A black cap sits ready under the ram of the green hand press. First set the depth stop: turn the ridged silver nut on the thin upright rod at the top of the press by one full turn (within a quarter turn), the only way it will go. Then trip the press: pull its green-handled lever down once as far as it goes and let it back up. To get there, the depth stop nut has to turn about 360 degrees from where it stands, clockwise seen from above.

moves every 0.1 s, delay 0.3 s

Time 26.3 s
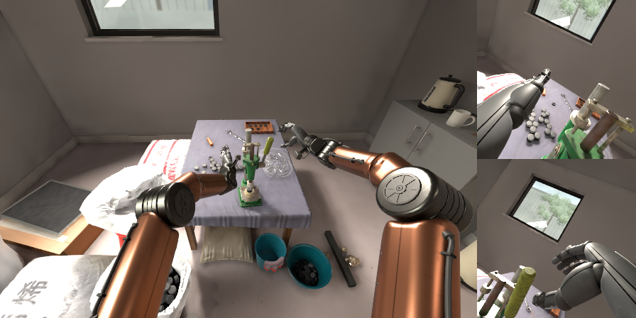C538 R541603418445564554490431572050t512508605i518571605m503571605r490572602e575564306 L500631430565524572575500433025t546413562i522380582m503371586r486378582e461585320

Lt508505503i499503504m500505505r500501501
Lt519525516i495512512m500531519r500514511
Lt514550531i493519516m500572511r503557518
Lt487570538i493526517m502580479r505582491
Lt455573527i495520511m502555458r505567462
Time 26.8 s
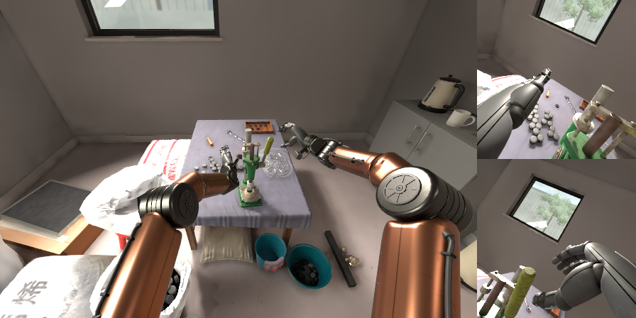C538 R541603418445564554490431572050t512508605i518571605m503571605r490572602e575564306 L499632430563524573576500435025t551415564i522381584m503375590r486379583e462585320

Lt457551512m502520466
Lt470527500i499505502
Lt488512497r501501494
Lt493497500i500505502r500499496
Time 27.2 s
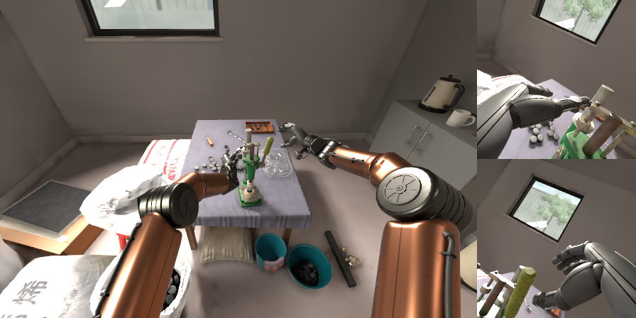C538 R541603418445564554490431572050t512508605i518571605m503571605r490572602e575564306 L499632430563524573576500435045t535492606i513408603m505462570r491465569e462585320

L500500501t496486500i500511501m500500499r500499497
L501500502t497485500i500511501
Lt499489500i500512500
Lt500489500i500512500
